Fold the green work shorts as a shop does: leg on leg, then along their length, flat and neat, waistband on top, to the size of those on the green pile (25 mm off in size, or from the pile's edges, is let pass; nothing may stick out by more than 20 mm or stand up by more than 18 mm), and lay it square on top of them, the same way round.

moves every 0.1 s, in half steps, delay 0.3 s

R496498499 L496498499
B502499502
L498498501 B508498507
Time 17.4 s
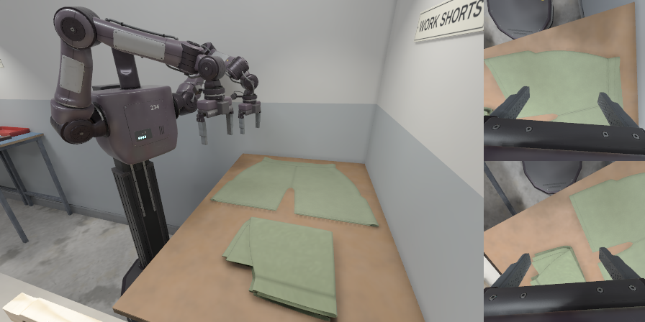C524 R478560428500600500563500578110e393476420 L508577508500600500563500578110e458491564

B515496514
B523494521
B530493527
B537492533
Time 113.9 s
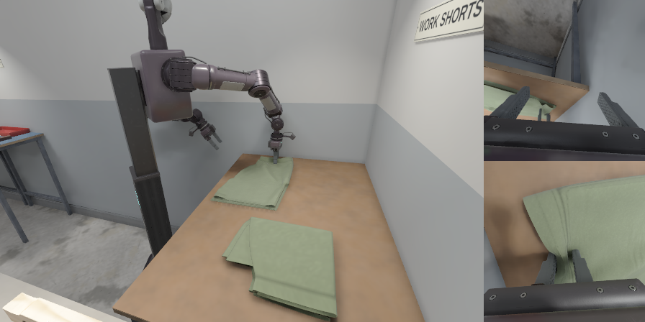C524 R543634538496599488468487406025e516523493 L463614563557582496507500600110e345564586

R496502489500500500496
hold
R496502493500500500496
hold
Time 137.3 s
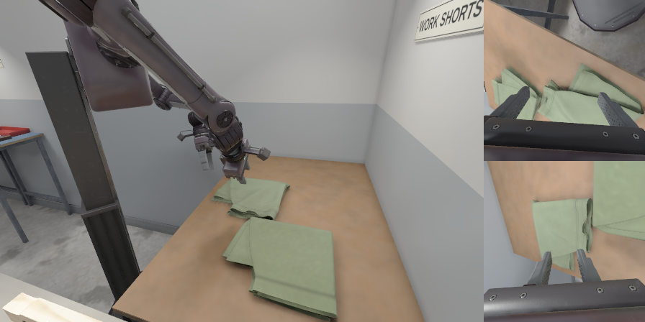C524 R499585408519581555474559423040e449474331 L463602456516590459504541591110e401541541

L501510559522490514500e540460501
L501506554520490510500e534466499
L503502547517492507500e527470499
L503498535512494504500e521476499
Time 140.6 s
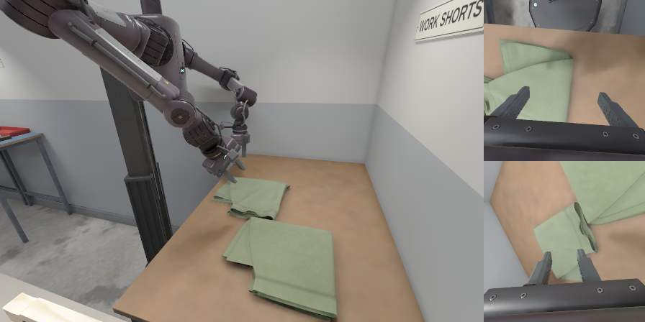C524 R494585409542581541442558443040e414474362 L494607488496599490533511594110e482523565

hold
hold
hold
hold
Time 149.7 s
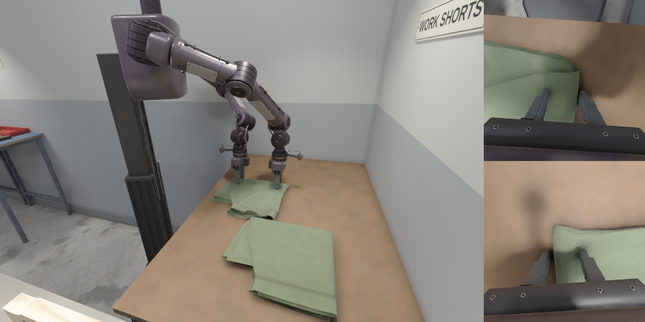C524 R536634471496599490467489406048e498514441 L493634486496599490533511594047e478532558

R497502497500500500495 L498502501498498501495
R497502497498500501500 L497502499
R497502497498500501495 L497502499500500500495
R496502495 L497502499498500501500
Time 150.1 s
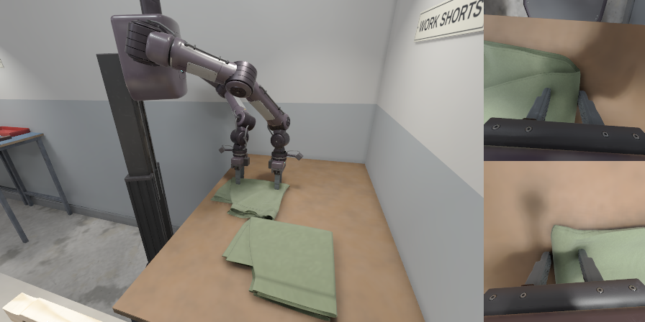C524 R536634471496599489467488406040e498514441 L493634486496599489532512594039e478532558

R496502495498500501495 L497502497498500501495
R496502495 L497502497498500501500
R494502496498500501494 L497502497498500501495
R496502493498500501500 L496502495498500501500
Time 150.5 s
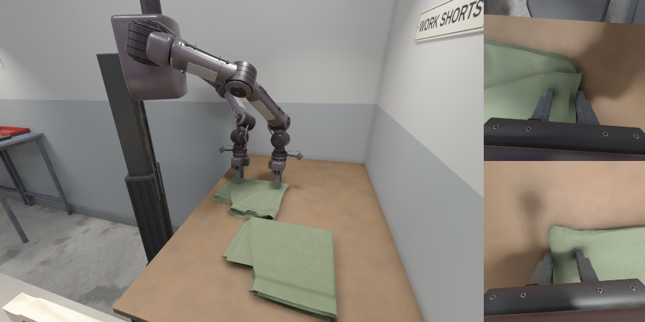C524 R536634470495599488468487406032e498514442 L492634485496599487532514594032e478532559

R496502493498500501495 L494502496496500501494
R496502493496500501500 L494502496
R496504493496500499494 L494502496498500501494
R495502491496500499500 L496502493496500501500
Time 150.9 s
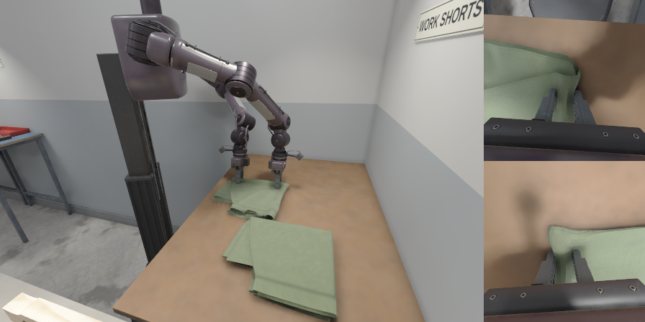C524 R536634469494599486468485407024e498515443 L492634484495599485532516593024e478532559

R494502489496500501493 L496502493496500501494
R494504489496500501500 L494502494496500501500
R495502491496500501493 L494502494496500501493
R495502491 L494502494497500503500
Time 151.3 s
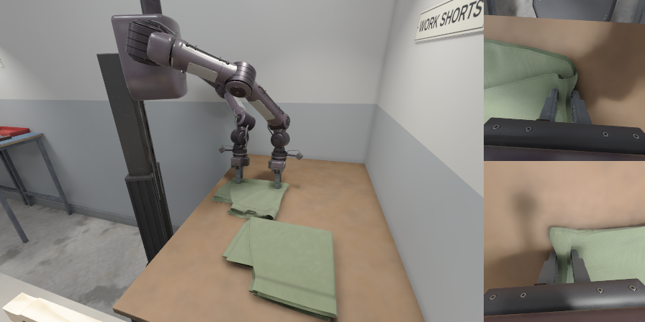C524 R535634469494598483468482407018e497515444 L492634484495598483532518593017e477533560

R494502489498500501500e495516504 L494502494497500503495
R494502489496500501500e491516505 L496500493
R494502489496500501494e492512507 L496500493
R497500491 L496500493498502501496
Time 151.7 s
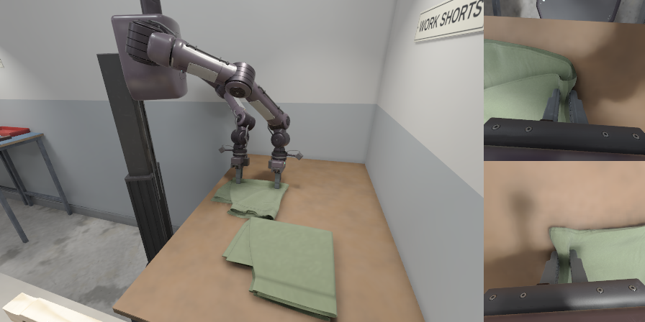C524 R535633468493598481468480407016e497515445 L492634483493598480531521593013e477533561

L496500495498500501496
L495502497500500500504
hold
hold
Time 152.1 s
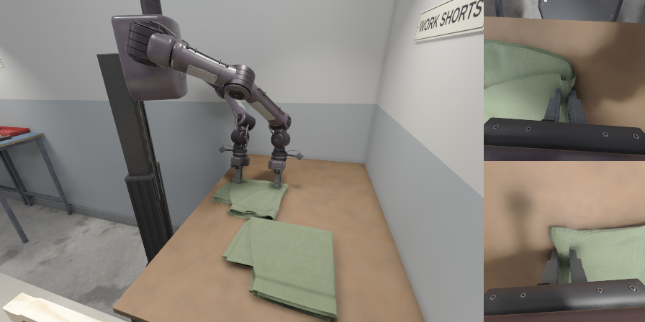C524 R535633467492597479469478408015e496517445 L491633482493597479532522592011e477533561

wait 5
R496494495 L497496497
R496488495 L496488495
R497484492499502498504 L494484494500500500504
R495480491 L494482494
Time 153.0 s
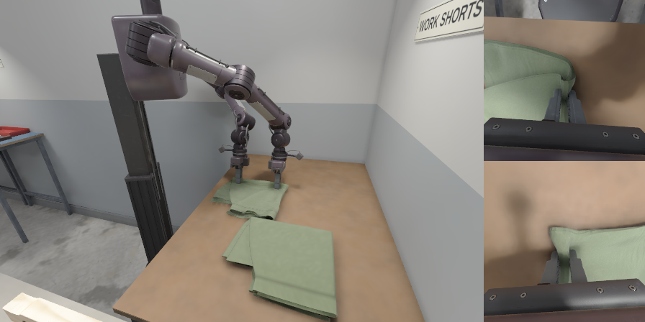C524 R535633467492597479469478408015e496517445 L491633482493598479532522592010e477533561

R495478491500500500504 L496480493500500500504
R495476491 L496478493
R494476489500500500504 L492476490498500501504e509488495
R494476487 L494476487
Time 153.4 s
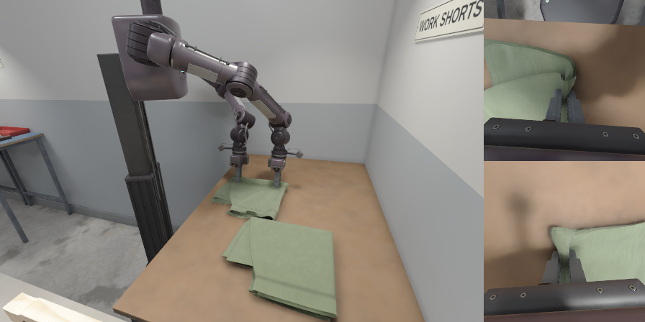C524 R534630466493597479468478408013e498514441 L491630481493597479532522592008e477532562

R492474484498500501500 L492476484498500501500
R491472480 L492474482498500501500
R490472478 L491472480496500501500
R490472476 L488472477
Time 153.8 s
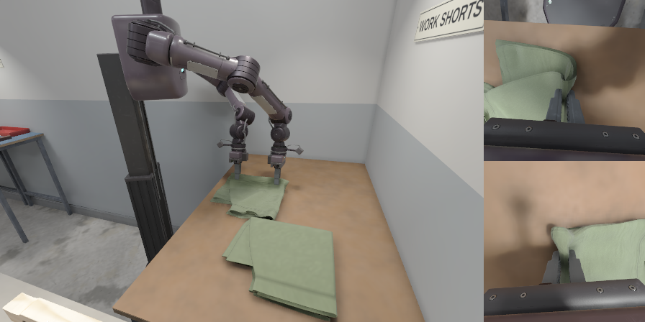C524 R534625464493598479468478408012e500510436 L490625479493597478531523592008e478530562

R488470477 L487470475496500501500
R490468476498500501500 L489470474496500501500
R489468474 L489470474497498503500
R489468474498498501500 L488468477495500504500
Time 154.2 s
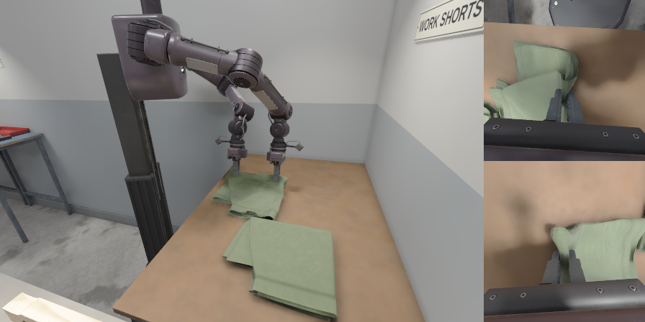C524 R532619459492597478468477408012e501505429 L488619474492597476531525592008e479530560

R490466476 L489466474494500502500
R490466478 L490468476
R493480485 L494480487498498501500
R497492497 L497492497
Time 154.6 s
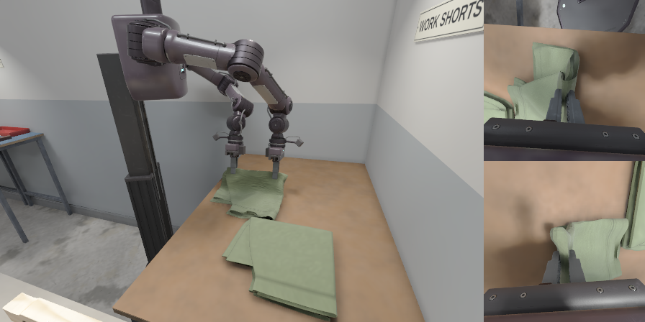C524 R530613453492597477469476408012e501500421 L487613468491596473530529591008e480529558

hold
hold
hold
hold
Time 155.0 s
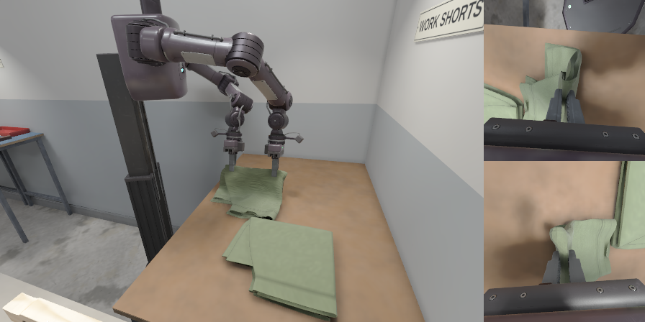C524 R529608450492597477469476408012e501497417 L485608465491595471529530591008e481529557

hold
hold
hold
hold
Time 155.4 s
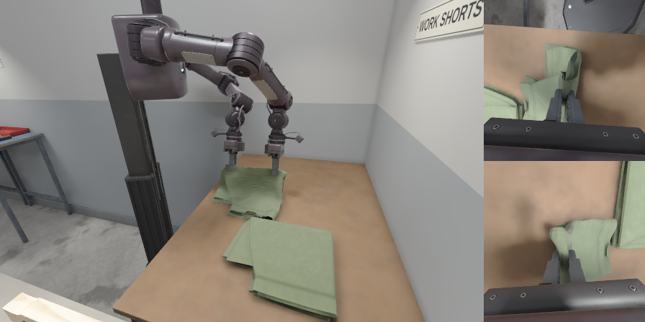C524 R529608450492597477469476408012e501497417 L486608465491595471529530591008e481529557

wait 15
R497482491498498501500 L494482489498500501500
R496466480 L492466477496498501500
R496458474500498500500 L492460471e513486481
R496458474500496500500 L494460470496496501500e512486479
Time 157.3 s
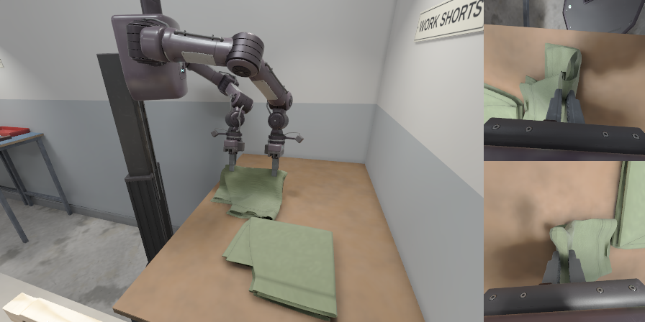C524 R529608450492597477469476408012e501497417 L486608465491595471529530591008e481529557

R498460475498496501500 L496460470496496501500
R499460477498496501500 L496462470496496501500
R501460478499494498500 L497462472496494501500
R501460477497494499500e494472483 L497460472496494501500
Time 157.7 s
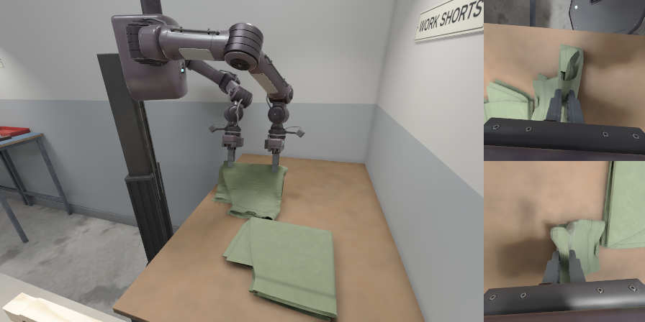C524 R529600445492597477472476407012e500492411 L485600459491595469527533590008e483527553

R499462477498496501500e497464491 L496462470496496501500e504496486
R499462479498496501500e496460493 L496464470496496501500e507488477
R499464479498494501500e495470491 L497466472496494501500
R497466480e490476484 L497466472
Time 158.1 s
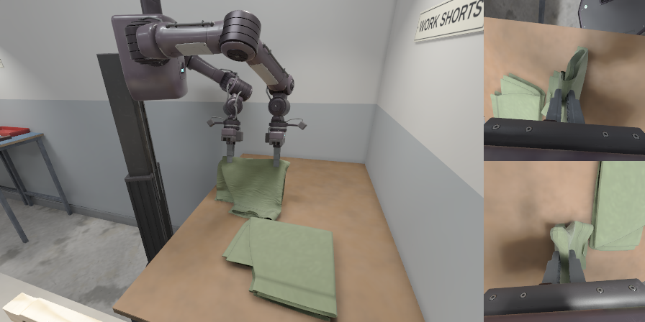C524 R529592440494597475475475406012e498486405 L485592452491594466523535591008e484525549

R497468480500496500500 L495468472496496501500
R497470480498494501500 L494470475496494501500
R498468482498494501500 L496470474496494499500
R498470482498496501500 L496472476496496499500
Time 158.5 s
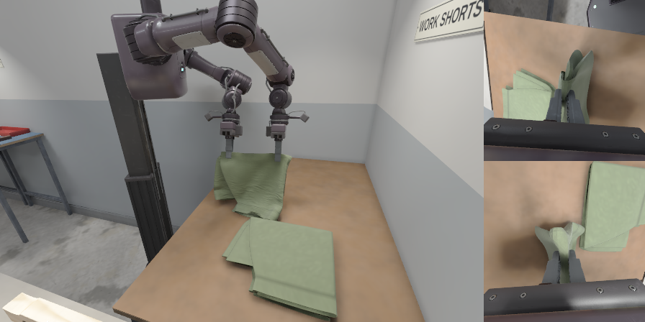C524 R529585435494597475479474406012e496478402 L484584444492593463520538590008e485522543

R499472484500496500500e491474492 L496472476496496501500
R497474484500494500500e493470498 L496476476498494501500
R497474486497494499500e492476496 L494476477498494501500
R497478486497496499500e494486496 L495476479498496501500
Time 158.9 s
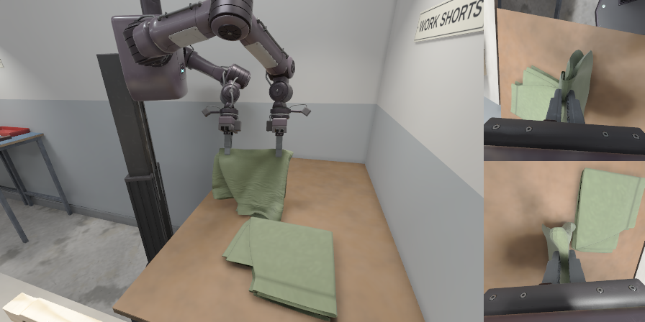C524 R529578430495596474483473405012e493475398 L484578438493592460517540590008e486521539

R497478486498496501500 L496478480496496501500
R498480488500496500500 L498480482496496499500
R499480490500496500500 L496482482497496499500
R499482490498496501500 L496482482498496501500
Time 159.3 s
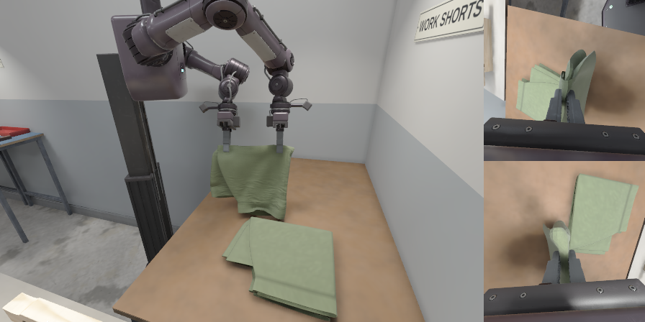C524 R529573426496596473486473405012e491469396 L484573432494591459513541590008e486519534

R499484490498496501500 L497484484498496501500
R497486492500496500500 L496486489498496501500
R497490497 L496492495
hold
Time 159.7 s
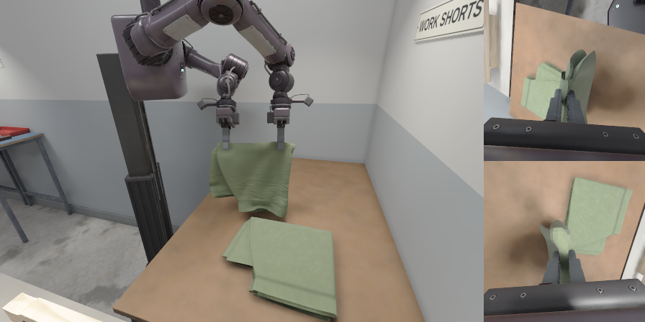C524 R529570423497596473489473404012e489467394 L484569428495590457510543590008e486517530

hold
hold
hold
hold
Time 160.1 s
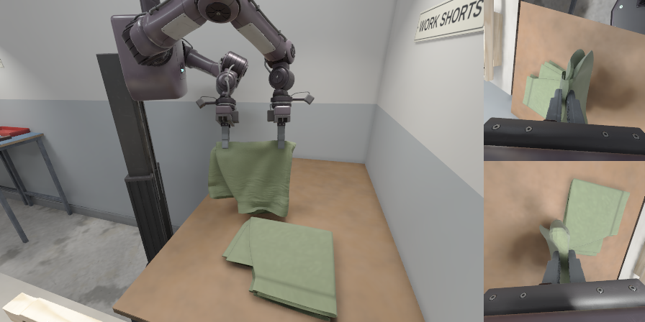C524 R529568421497596473491473404012e488467393 L484568426496590457508544590008e486517529

R497496503
R497496505
hold
hold
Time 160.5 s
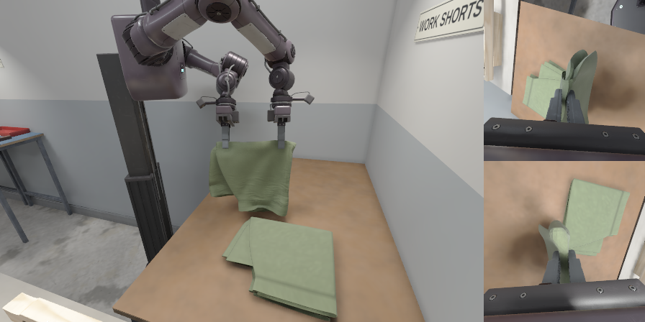C524 R529568421497596473491473404012e488467393 L484568426496590456508544590008e486517529

hold
hold
hold
hold
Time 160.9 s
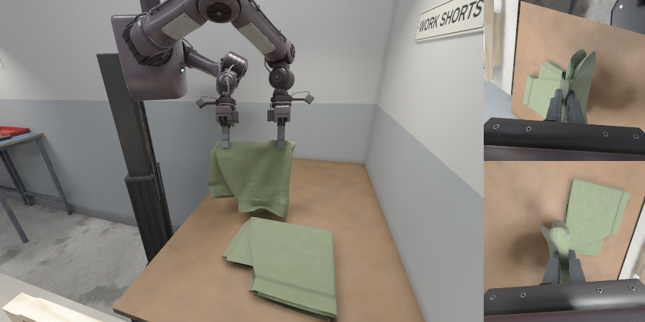C524 R529568422497596473491473404012e488467393 L484568426496590457508544590008e486517529

hold
hold
hold
hold
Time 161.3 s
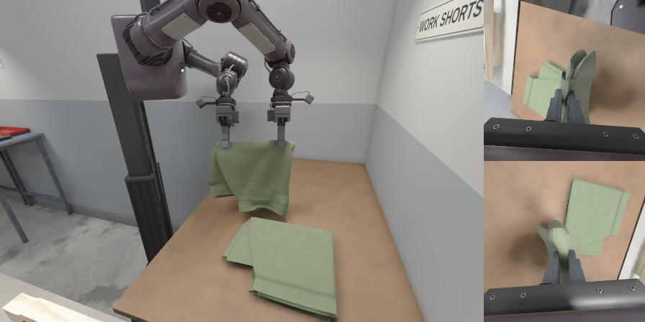C524 R529568422497596473491473404012e488467393 L484568426496590457508544590008e486517529

hold
hold
hold
hold
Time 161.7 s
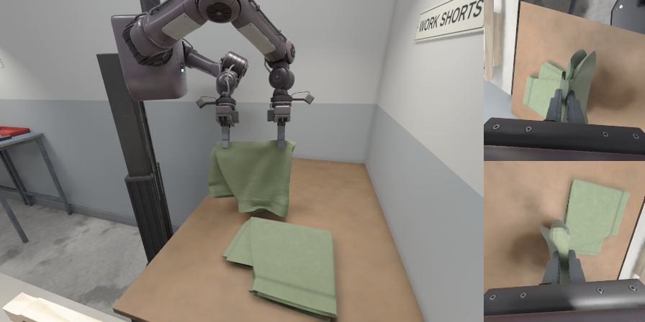C524 R529568422497596473491473404012e488467393 L484568426496590457508544590008e486517529

hold
hold
hold
hold
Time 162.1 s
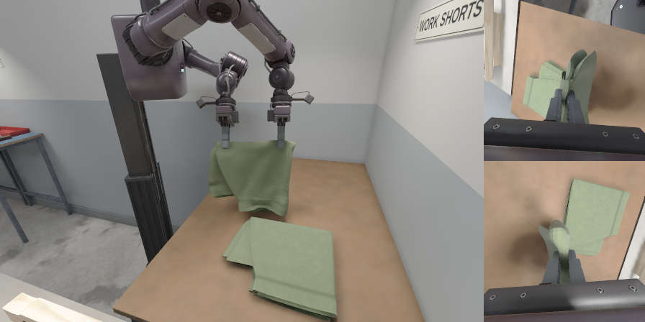C524 R529568422497596473491473404012e488467393 L484568426496590457508544590008e486517529

hold
hold
hold
hold
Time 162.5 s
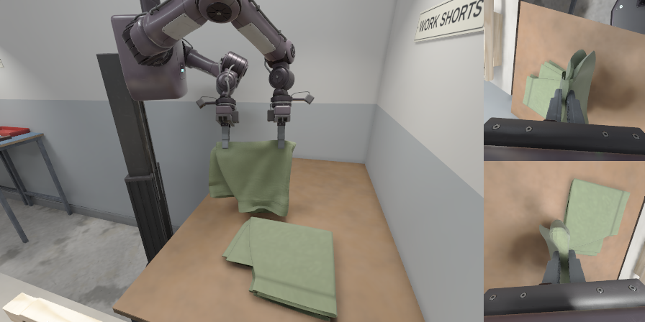C524 R529568422497596473491473404012e488467393 L484568426496590457508544590008e486517529

hold
hold
hold
B502496497
